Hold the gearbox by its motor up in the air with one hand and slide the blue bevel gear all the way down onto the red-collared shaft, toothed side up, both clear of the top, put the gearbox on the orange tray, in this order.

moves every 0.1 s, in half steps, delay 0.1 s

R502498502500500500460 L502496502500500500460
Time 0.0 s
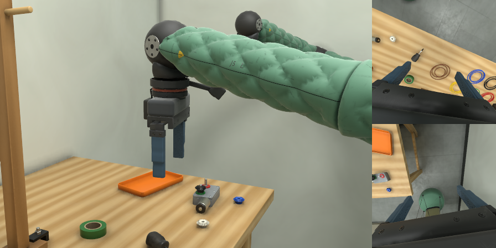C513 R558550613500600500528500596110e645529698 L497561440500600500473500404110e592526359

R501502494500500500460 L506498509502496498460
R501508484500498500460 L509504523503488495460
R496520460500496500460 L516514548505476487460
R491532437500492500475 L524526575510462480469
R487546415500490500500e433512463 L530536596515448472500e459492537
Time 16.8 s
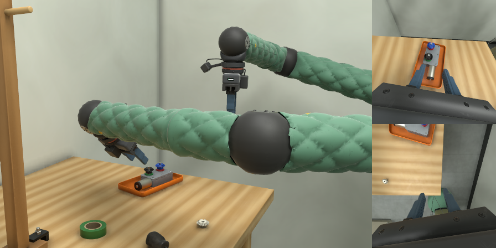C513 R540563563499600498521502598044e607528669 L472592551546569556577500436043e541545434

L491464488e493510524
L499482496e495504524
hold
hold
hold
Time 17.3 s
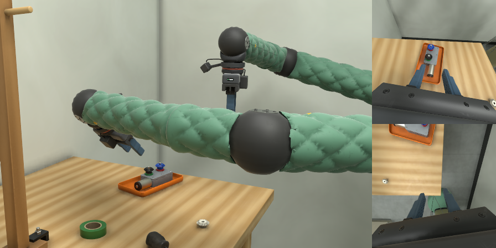C513 R540563563500600498521502598044e607528669 L470586549546569556577500436043e541545433

hold
hold
L502498502
hold
L502498502
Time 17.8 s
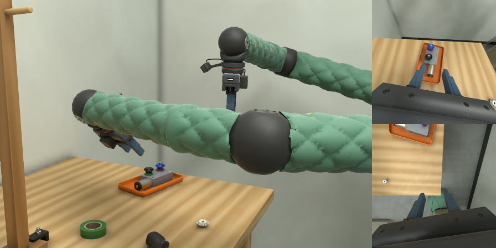C513 R540563563500600498521502598044e607528669 L470586549546569556577500436043e541545433

hold
hold
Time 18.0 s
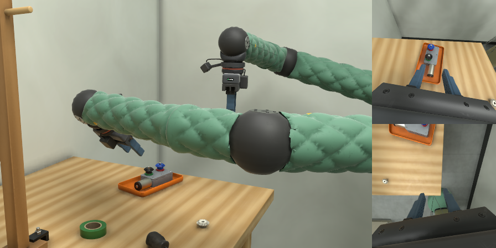C513 R540563563500600498521502598044e607528669 L470586549546569556577500436043e541545434

hold
hold
hold
hold
hold
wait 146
done
